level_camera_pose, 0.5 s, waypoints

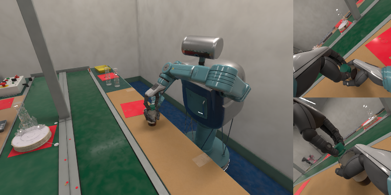R 37 499 673, 33 10 -94, -94 0 -33, 12, tips 16 30 123, 21 64 124, 4 50 123. L 21 438 713, 0 100 0, 88 0 47, 25, tips 16 -24 124, 24 -64 126, 7 -65 125. Camera 567, -1 47 88, 100 2 0
R509625418533510406406500467012t500500500i500500500m500500500 L505609428500600500588500547025t500500500i500500500m500500500

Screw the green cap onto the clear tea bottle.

R509625418533511406406500467000t500506499i500497500m500499500 L506610429500600500593500462010t500488497i499508498m500504499
